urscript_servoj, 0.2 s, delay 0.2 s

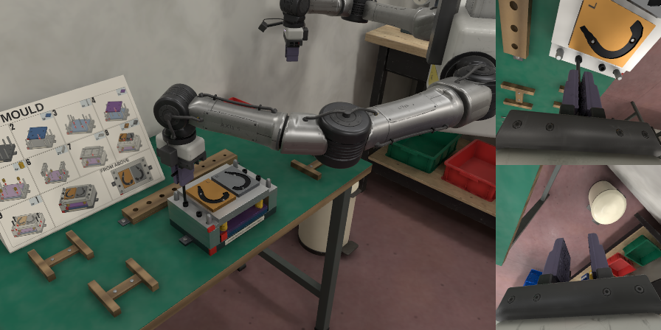R joints 85 44 -75 103 89 -102 43, 522 -213 187, 0 1 -100, 27 -96 -1, 28. L joints 87 47 -77 48 82 -97 -109, 644 507 161, 0 -2 -100, -94 35 -1, 6. Torso joints 272. Base. Camera 312 1279 754, 19 -80 -56, -97 -24 1
servoj([1.4799, 0.7599, -1.3053, 1.8010, 1.5546, -1.7772, 0.7523]) # right
rq_move(180) # right
servoj([1.5164, 0.8131, -1.3432, 0.8455, 1.4364, -1.6858, -1.9102]) # left
rq_move(240) # left
set_torso([0.272])
set_base([0.000, 0.000, 0.0000])

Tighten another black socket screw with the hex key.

servoj([1.4809, 0.7598, -1.3048, 1.8003, 1.5557, -1.7782, 0.7520]) # right
servoj([1.5147, 0.8162, -1.3406, 0.8522, 1.4274, -1.6717, -0.9651]) # left
rq_move(255) # left
set_base([0.000, 0.000, 0.0003])
